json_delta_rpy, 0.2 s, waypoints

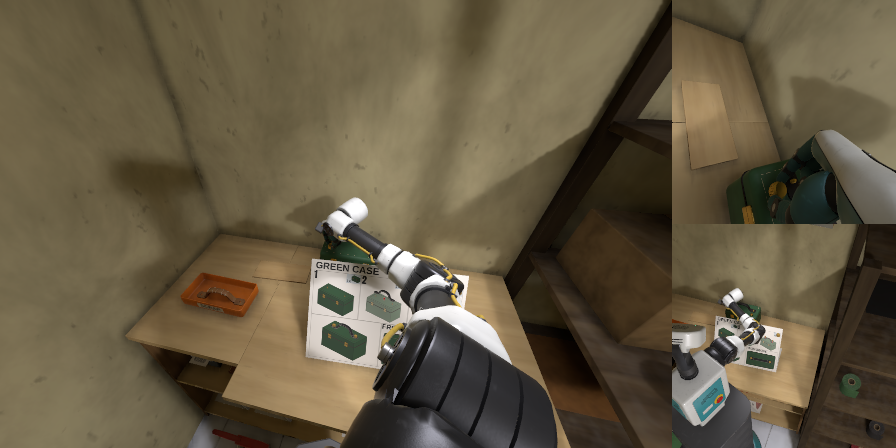R 458 -624 960, 0 0 -100, 93 -36 0, 7, tips 15 31 124, 16 60 125, 7 44 64, -10 42 58, -22 42 52. Base. Head -54 37. Camera 41 -78 1568, 47 -65 -60, -81 -58 0

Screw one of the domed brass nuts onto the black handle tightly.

{"arm": {"position": {"x": 6.4, "y": -12.3, "z": 0.2}, "rotation": {"roll": 0.0, "pitch": 0.0, "yaw": 0.5}, "grip": 0.00, "thumb": {"thumb_x": 0.6, "thumb_y": 6.2, "thumb_z": -1.6}, "index": {"index_x": 0.8, "index_y": -6.5, "index_z": -2.1}, "middle": {"middle_x": -0.1, "middle_y": 0.0, "middle_z": 0.2}, "ring": {"ring_x": 0.7, "ring_y": -0.5, "ring_z": 0.5}, "little": {"little_x": 0.3, "little_y": 0.1, "little_z": -0.2}}, "base": {"forward": 0.1, "left": 0.0, "turn_left": 0.0}, "head": {"pan": 0.4, "tilt": 0.0}}
